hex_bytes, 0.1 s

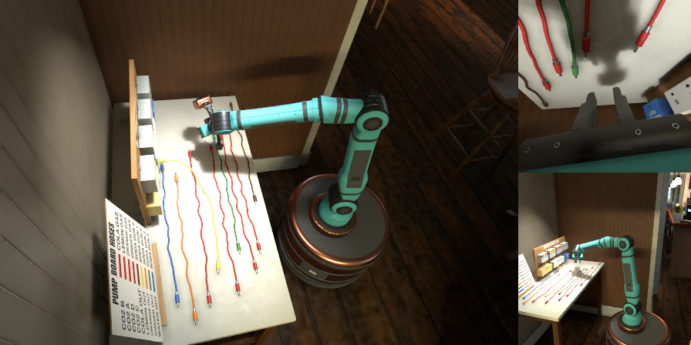R -102 1122 1015, -35 80 48, -81 -1 -58, 28. Camera 1229, 10 81 58, 99 -12 0

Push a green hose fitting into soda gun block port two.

7E878885C89983E8C5BDC
